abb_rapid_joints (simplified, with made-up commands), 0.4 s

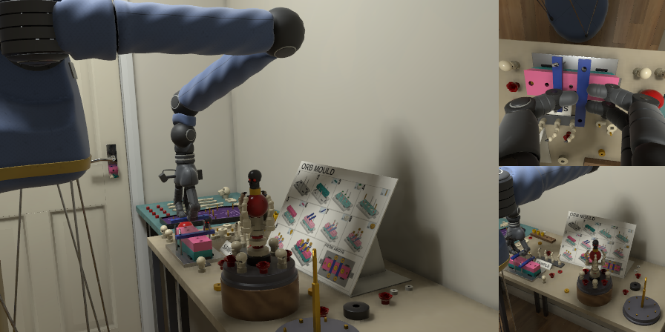R joints 91 3 -116 119 -68 -11 113, 467 106 102, -1 -3 -100, -1 100 -3, 11, tips 0 -17 158, 15 17 159, -15 16 159. Torso joints 836. Base. Camera 53 -1442 505, 37 92 -15, 92 -38 -5
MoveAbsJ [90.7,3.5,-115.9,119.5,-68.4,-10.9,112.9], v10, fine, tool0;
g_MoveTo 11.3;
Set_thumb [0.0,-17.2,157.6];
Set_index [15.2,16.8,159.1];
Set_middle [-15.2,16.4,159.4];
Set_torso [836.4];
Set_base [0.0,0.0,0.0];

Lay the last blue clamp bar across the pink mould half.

MoveAbsJ [90.3,3.4,-116.3,119.2,-68.0,-11.4,112.7], v20, fine, tool0;
g_MoveTo 0.0;
Set_thumb [0.0,1.4,146.1];
Set_index [15.2,1.2,150.6];
Set_middle [-15.2,-0.6,149.4];
Set_torso [837.2];
